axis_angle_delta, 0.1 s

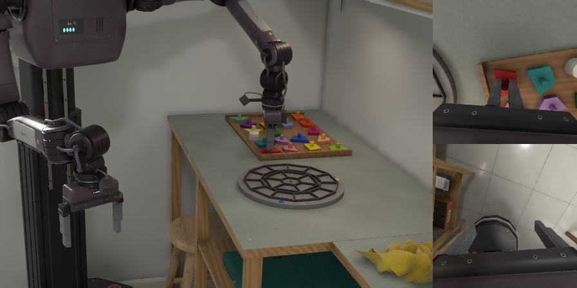R 480 -168 810, 0 0 -100, 0 -100 0, 110. L 268 549 813, 0 0 -100, -78 62 0, 12. Base. Camera 1632 -748 1465, -74 59 -33, 61 79 3

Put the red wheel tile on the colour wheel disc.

right position: 0.0 0.0 0.0; rotation: 0.76 -0.64 0.03 0.1
left position: 0.1 0.0 0.6; rotation: -0.09 0.18 -0.98 0.3; gripper: 0.0
